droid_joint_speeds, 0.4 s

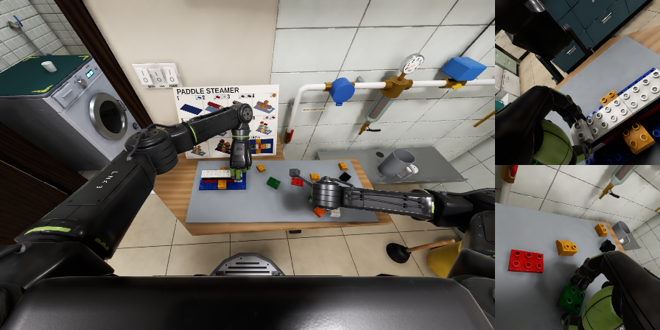R joints 55 57 -93 128 22 -97 121, 369 -261 30, 1 1 -100, 73 -68 1, 41, tips 15 19 124, 24 75 125, 6 75 125, -10 40 66, -21 39 60. L joints 73 3 -87 49 102 -106 -133, 453 39 67, 1 0 -100, 100 -3 1, 25, tips 16 -27 124, 23 -67 125, 7 -67 125, -10 -43 56, -22 -42 51. Torso joints 429. Base. Head 0 54. Camera 92 -2 608, 59 0 -81, 0 -100 0

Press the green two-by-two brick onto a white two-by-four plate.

[0.00, 0.00, 0.00, 0.01, 0.00, 0.00, 0.00, 0.58, 0.000, 0.000, 0.000, 0.000, 0.000, 0.000, 0.000, 0.000, 0.000, 0.000, 0.000, 0.000, 0.000, 0.000, 0.000, 0.02, 0.03, 0.02, 0.07, 0.01, -0.02, 0.05, 0.89, 0.000, 0.000, 0.000, 0.000, 0.000, 0.000, 0.000, 0.000, 0.000, 0.000, 0.000, 0.000, 0.000, 0.000, 0.000, 0.000, 0.000, 0.000, 0.000, 0.00, 0.00]
